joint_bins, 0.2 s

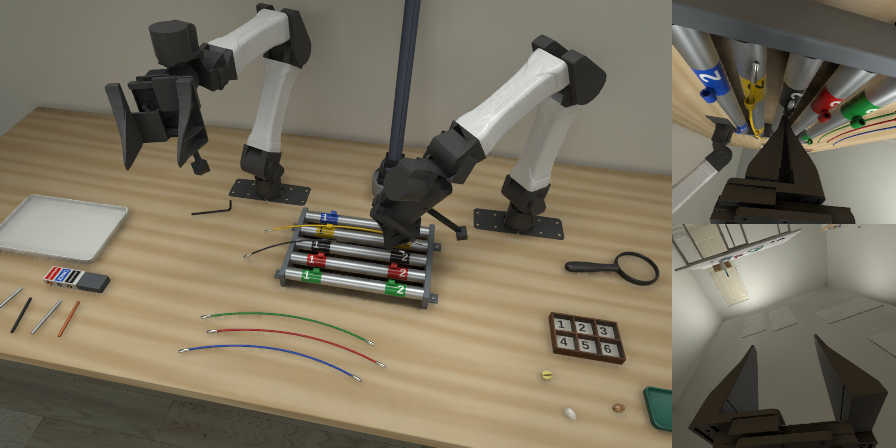R joints -17 -35 125 -7 62 6, 411 -321 361, 98 19 10, -19 98 6, 75. L joints 50 -3 125 30 69 -34, 239 21 63, 0 -58 -82, 100 0 0, 0. Camera 883 51 775, -68 -15 -71, -20 98 -1

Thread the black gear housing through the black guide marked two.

128 128 128 128 128 128 255 128 128 128 128 128 128 0
